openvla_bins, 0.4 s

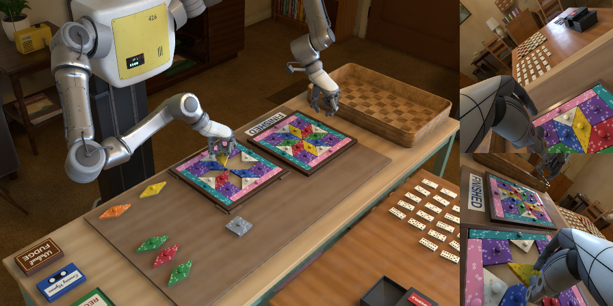R -27 6 1700, 2 80 60, 100 -4 1, 1, tips 18 38 122, 19 63 124, 7 47 74, -11 45 66. L 319 -138 1766, 0 80 60, -76 -39 52, 11, tips 17 -32 122, 18 -70 124, 7 -47 80, -11 -44 71. Base. Camera 1092, 0 -80 -60

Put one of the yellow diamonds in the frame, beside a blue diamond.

131 129 151 127 108 112 0 128 128 128 128 128 128 128 128 127 128 128 128 128 128 128 128 128 128 27 128 128 128 128 128 128 128 128 128 128 128 128 128 128 128
